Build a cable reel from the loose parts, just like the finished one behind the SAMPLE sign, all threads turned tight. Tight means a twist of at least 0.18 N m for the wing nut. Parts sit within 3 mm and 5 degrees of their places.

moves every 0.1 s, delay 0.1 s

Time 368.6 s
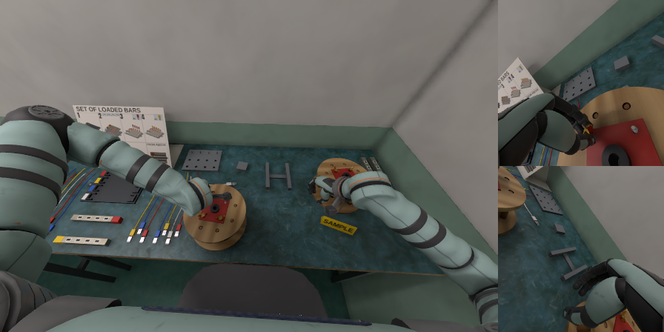C550 R556618321500600500470500596026t513520604i520559605m506558605e618593253 L464627325505600502535500406005t513470605i520454605m505451605e408544310 E503549

L499504499
L500503499
L500502499e496508498
L499501499
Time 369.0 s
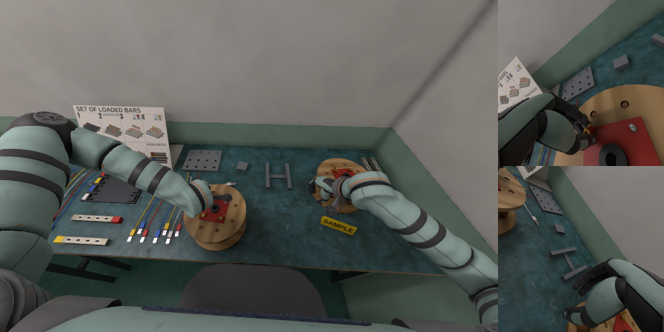C550 R556618321500600500470500596026t513520604i520559605m506558605e618593253 L465629325505600502535500406005t513471605i520454605m505451605e408546310 E503549

hold
Li499503499m500505498
hold
L499500499499500500500t499493498i499502499m500504499
L498499500493503501500t500498500i500501500m500501500
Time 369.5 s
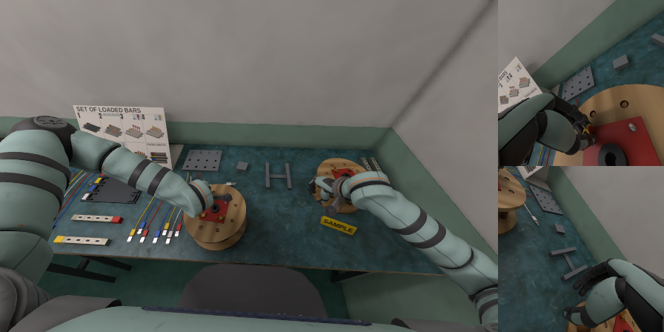C550 R556618321500600500470500596026t513520604i520559605m506558605e618593253 L465629326505600502535500406005t513471605i520454605m505451604e407548309 E503549

L497497501486509501500t500501500i500499500m500499500
L497496501483526501500t500501500i500499500
L498496500484543500500t499501500i500498500m500498500
L498496500490553500500t499502500i500498500m500497500
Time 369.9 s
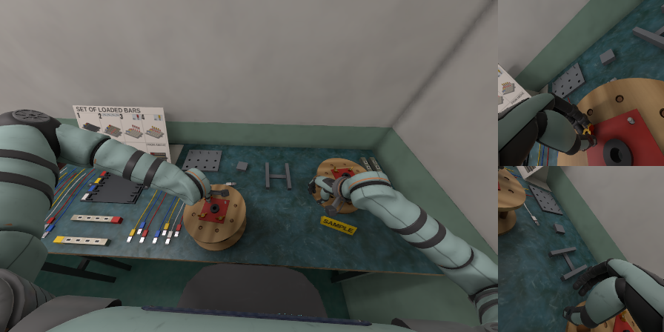C550 R556618321500600500470500596026t513520604i520559605m506558605e618593253 L464629325502599484517484403009t514473605i520452606m505450605e402543307 E503549

L500497499496558500500t500503500i500498499m500497500
L502497498499559500500m500499500e495484496
L502498498499558499500
L502498498499554499500
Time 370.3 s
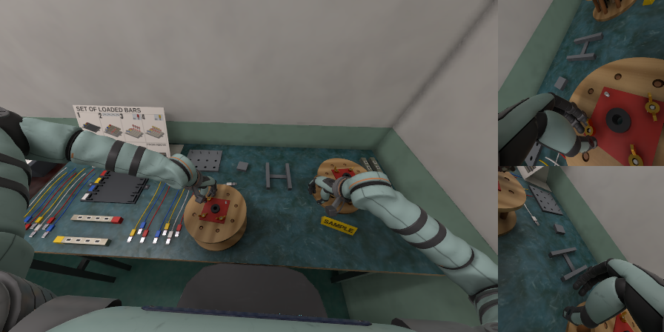C550 R557618321500600500470500596026t513520604i520559605m506558605e619593253 L464628325484597480440474424015t513475605i521446606m505448605e398537302 E503549

L502497498500551500500i499504499
L501497498501552500500e503507503
L500498498500555500500i499505499
L499499497499558500500
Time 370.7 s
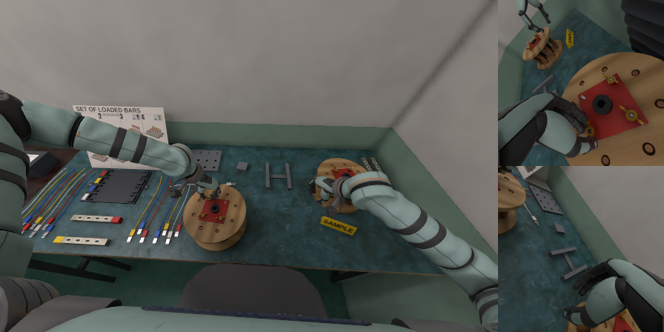C550 R556618321500600500470500596026t513520604i520559605m506558605e618593252 L464628326474597497404474489015t514475605i520447605m505448605e400534304 E503549

L500499496499559499500i499505499
L499499497500558499500i499506498
L499499497500558500500e518509511
L499499497500557500500i500506498
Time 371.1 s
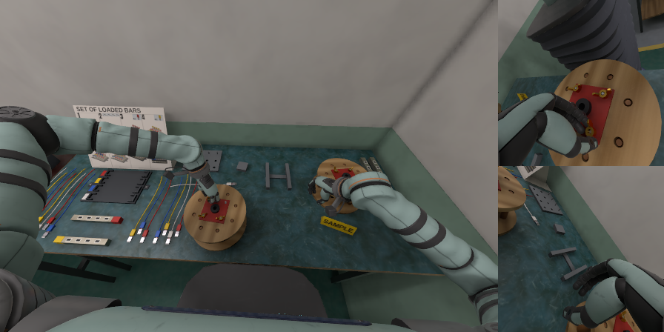C550 R556618321500600500470500596026t513520604i520559605m506558605e618593253 L465628326482597517430475567015t514475605i520447606m505448605e403543307 E503549

L499499497500555500500
L499496498500527501500
L499492500500483501500e496492498
L499489501501455500500e485488492
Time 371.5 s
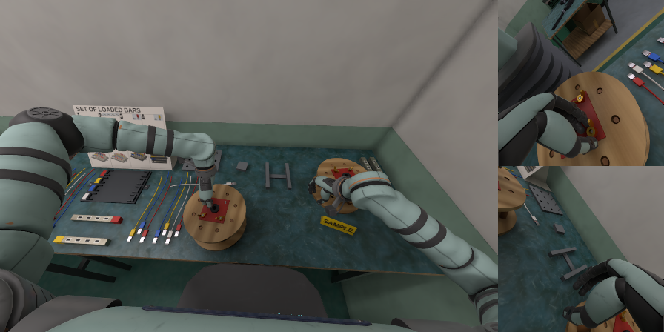C550 R556618321500600500470500596026t513520604i520559605m506558605e618593253 L465628325497597524489476596014t514475605i520449605m505448605e409545310 E503549

L500488501501445500500e481485489
L500491501500443500500i500497501e484485490
L500495501500444500500t499500499i500495501m500499500
L500498501500444499500i500494501
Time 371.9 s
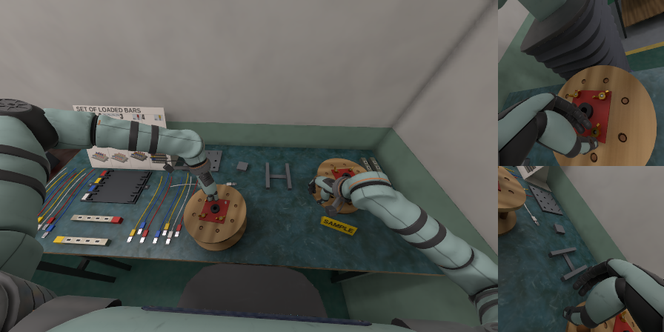C550 R556618321500600500470500596026t513520604i520559605m506558605e619593253 L465624326480597516426474563013t514475605i520452604m505448605e403538306 E503549

L499498502501444499500i500496501
L498499501501446500500m500499500
L499498500500448499500
L499498499500448499500e492504495
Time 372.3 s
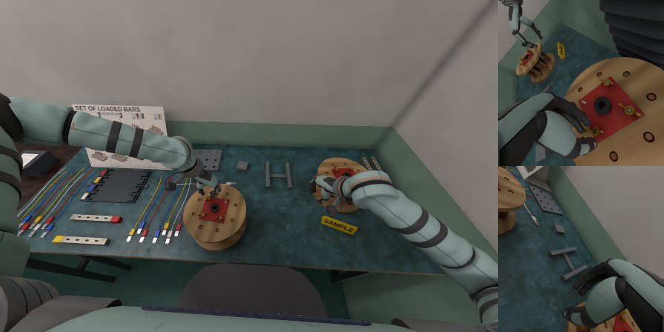C550 R556617321500600500470500596026t513520604i520559605m506558605e619593253 L464623326474597497404474486016t513475604i520446605m505447605e400530303 E503549

L498499499500446500500
L497499501501444500500
L497499501501444499500
L498498500501443499500
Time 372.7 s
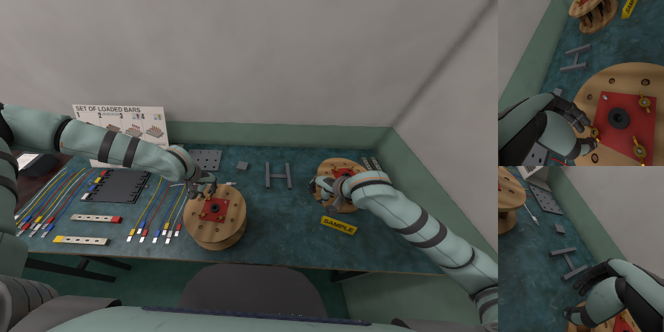C550 R556618321500600500470500596026t513520604i520559605m506558605e619593253 L464623326485597479444474421016t513475604i520446605m505447605e397533302 E503549

L499498498501443500500
L499499497500444500500e523500516
L498499498500446500500
L498503498500464501500
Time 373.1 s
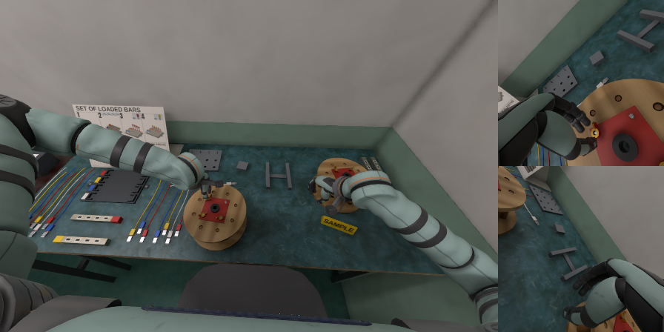C550 R556618321500600500470500596026t513520604i520559605m506558605e619593253 L464623325506597476522475406016t513475604i520446605m505447605e403536306 E503549

L499512498500498501500
L500513499500529500500
L501507499500546500500
L500501498500554500500e482499488
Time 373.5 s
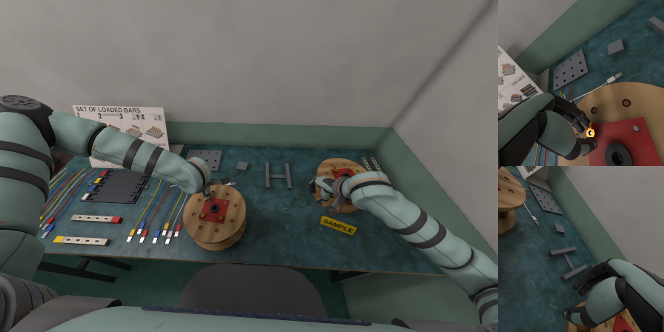C550 R556618321500600500470500596026t513520604i520559605m506558605e618593253 L464627325508597477532475408016t513475604i520446605m505447605e404539308 E503549

L501499498499557500500
L502499498499558500500
L502499499500558500500i500502499
L502498499500556500500i500503499
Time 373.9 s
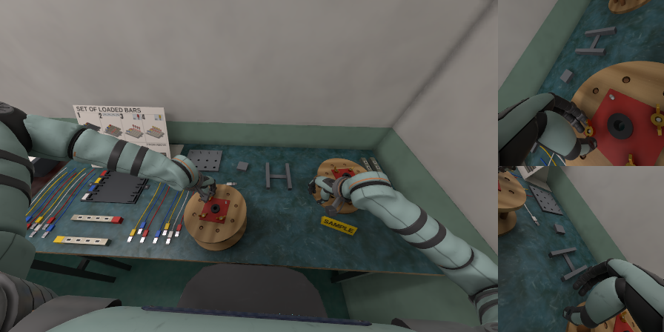C550 R557618321500600500470500596026t513520604i520559605m506558605e619593253 L464628325487597478453474416017t513475604i520445606m505447605e399537303 E503549

L502498498500550499500e516477507
L501498498500546499500e510491505
L500498499500549500500e496515500
L500499497500555500500i500503499
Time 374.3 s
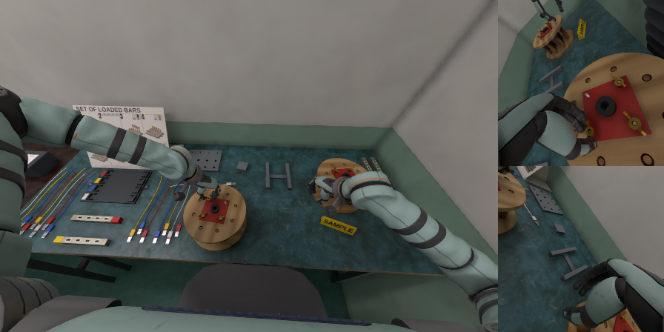C550 R556618321500600500470500596026t513520604i520559605m506558605e618593252 L464628326476597493407475473017t513475604i520445605m505447605e402530304 E503549

L500499496500559500500t500499500i500502500
L500499496500559500500t500495499i499504499m500502499
L499498497499558500500t501491498i499505499m500504499
L499498497499558500500
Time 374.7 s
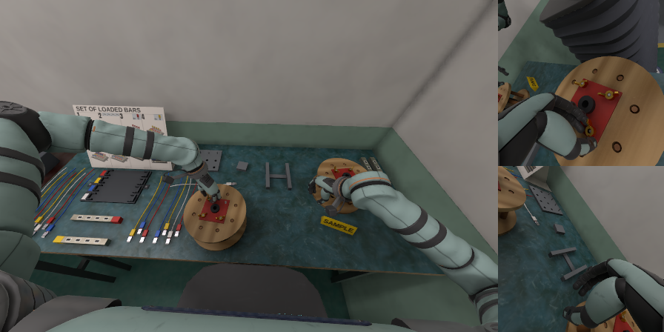C550 R556618321500600500470500596026t513520604i520559605m506558605e619593253 L465628326479597514419475552016t513474604i520445605m505447605e402540306 E503549

L499499497500558500500t499503501i500501500m500498501e520506511
L499499496500556500500t499506502
L499499497500537501500t498508502
L500499499501514501500t498506501
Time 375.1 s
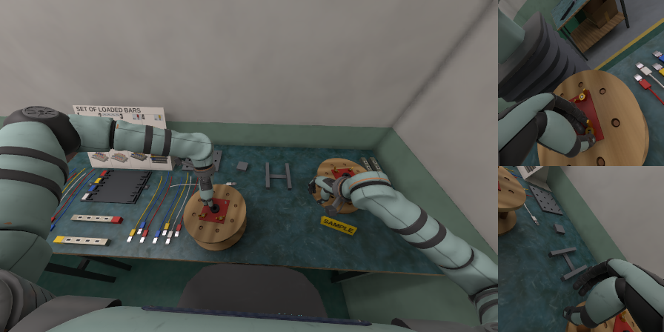C550 R556618321500600500470500596026t513520604i520559605m506558605e618593253 L465628325497597524488476596013t514472604i520446605m505448605e409544310 E503549

L500499499501503500500
L499499499i501501500
hold
L499498500500498500500t499499500
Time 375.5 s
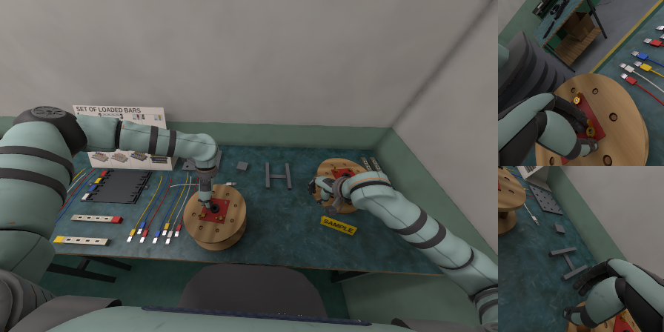C550 R556618321500600500470500596026t513520604i520559605m506558605e618593253 L465628325500597525500475597019t513478605i520446606m505446605e411545311 E503549

L499495499500482500500t500498499i500502499
L498491499500461500500t500497499
L498488500500450500500e482487490
L499488501500446500500i500499500e482483489
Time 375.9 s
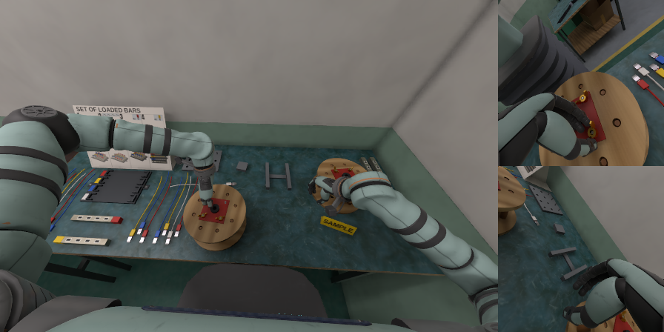C550 R556618321500600500470500596026t513520604i520559605m506558605e618593253 L465626325493597524472475593017t512476604i520447605m505446605e407543309 E503549

L500492501501445500500e483486489
L500497501500444500500e485488490
L500499501500444499500
L500498502501445499500
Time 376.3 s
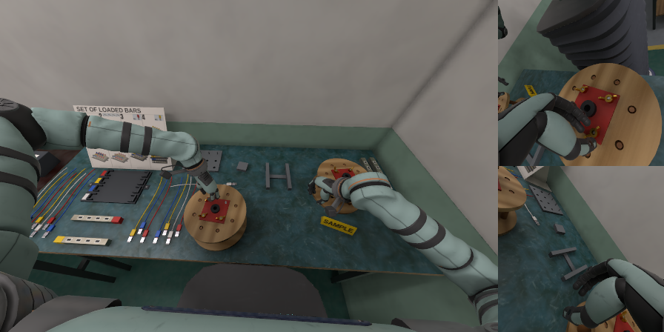C550 R556618321500600500470500596026t513520604i520559605m506558605e619594253 L464624325478597513418474550016t512475604i520447605m505446605e401537305 E503549

L499498501500446499500
L499498499500448499500
L499499499500448500500e491506495
L498499500500446500500
